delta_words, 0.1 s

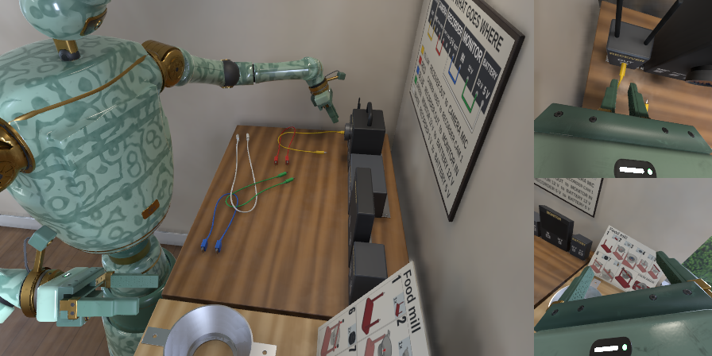R -199 465 325, 99 9 4, 9 -62 -78, 110. L 232 684 1221, 47 88 -8, -17 0 -99, 20. Base. Camera 1632, -2 62 79, 100 3 0

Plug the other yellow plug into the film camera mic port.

R right 0 L left 13 up 7 near 3 tipaway 0 B500500500
